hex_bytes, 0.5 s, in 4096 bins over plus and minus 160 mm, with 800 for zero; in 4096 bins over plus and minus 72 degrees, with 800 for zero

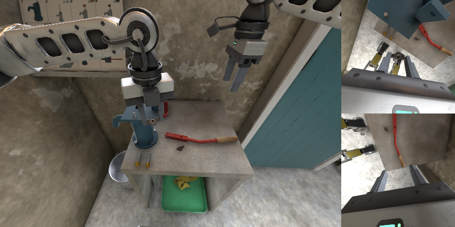R 188 174 348, -1 100 0, 4 0 100, 60. L -52 238 250, 0 100 0, 95 0 32, 37. Base. Head 3 41. Camera 493, 0 66 75, 100 0 0

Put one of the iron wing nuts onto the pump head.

7437F3802800800800746BC65C682E7F67F7913FEE800800800800800
